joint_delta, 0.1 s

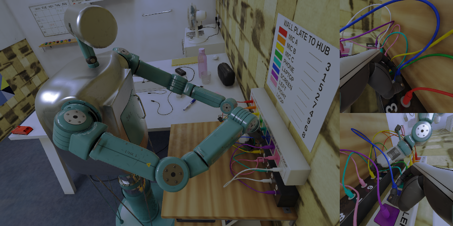R joints 62 14 -50 70 56 -59 -68, 641 -47 175, 60 -8 -80, -2 99 -12, 2, tips 20 34 108, 18 57 108, 6 46 63. L joints 58 8 -60 45 70 -38 -88, 642 49 31, 59 7 -80, 4 99 12, 2, tips 19 -35 107, 19 -57 109, 6 -45 63. Torso joints 354. Base. Camera 408 -623 778, -15 78 -60, 99 7 -15

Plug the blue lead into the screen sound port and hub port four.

R499502501503497500504501t500498500i500502500m500500500 L499503499507496500507498t499500499i500498498m500500509 B500500500
